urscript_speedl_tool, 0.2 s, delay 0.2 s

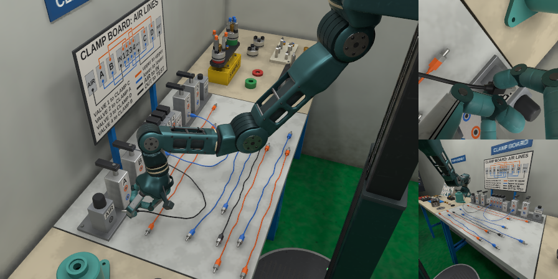R -205 867 715, -50 83 -23, -86 -50 7, 23, tips 0 28 103, 14 8 138, -13 8 135. Base. Camera 973, 0 64 77, 100 0 0

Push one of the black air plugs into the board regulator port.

speedl(in_tool([0.006, 0.073, -0.003, -0.06, -0.22, 0.66]), a=5)
rq_move(241)
set_thumb([0.000, 0.000, 0.000])
set_index([0.000, 0.000, 0.000])
set_middle([0.000, 0.000, 0.000])
set_base([0.000, 0.000, 0.00])
